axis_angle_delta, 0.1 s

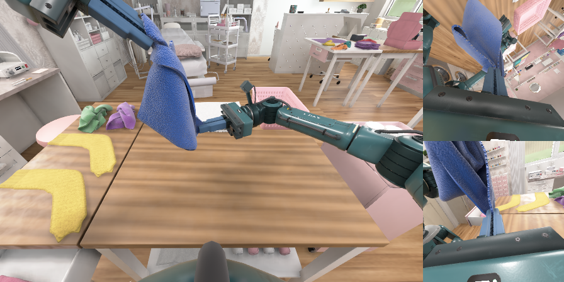R 481 25 1018, -33 94 -5, 95 33 1, 3. L 387 94 1239, 20 -74 -64, 69 -36 63, 3. Base. Head 0 40. Camera 114 0 1278, 77 0 -64, 0 -100 0

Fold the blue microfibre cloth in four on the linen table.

right position: -0.2 -0.5 0.8; rotation: -0.71 0.00 -0.71 0.7; gripper: 0.0
left position: 0.0 0.1 -0.4; rotation: -0.31 -0.84 -0.43 0.1; gripper: 0.0
base: 0.0 0.0 0.0
